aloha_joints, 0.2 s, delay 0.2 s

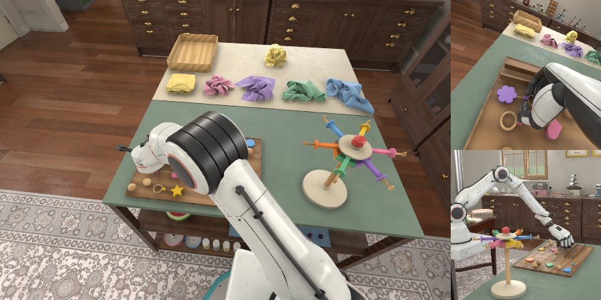R joints -60 48 92 -81 35 124, 493 580 790, 4 25 -97, 100 -9 2, 8, tips 24 44 155, 25 85 155, 9 61 106, -14 57 94, -30 55 85. Torso joints 523. Base. Camera 12 176 1588, 60 15 -79, 25 -97 0
[-1.052, 0.841, 1.605, -1.419, 0.604, 2.162, 0.06, 0.024, 0.044, 0.155, 0.025, 0.085, 0.155, 0.009, 0.061, 0.106, -0.014, 0.057, 0.094, -0.030, 0.055, 0.085, 0.523, 0.000, 0.000, 0.000]

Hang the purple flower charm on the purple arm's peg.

[-1.044, 0.853, 1.596, -1.397, 0.588, 2.141, 0.00, 0.024, 0.052, 0.155, 0.025, 0.080, 0.157, 0.009, 0.062, 0.106, -0.014, 0.057, 0.094, -0.030, 0.055, 0.085, 0.522, 0.000, 0.000, 0.000]
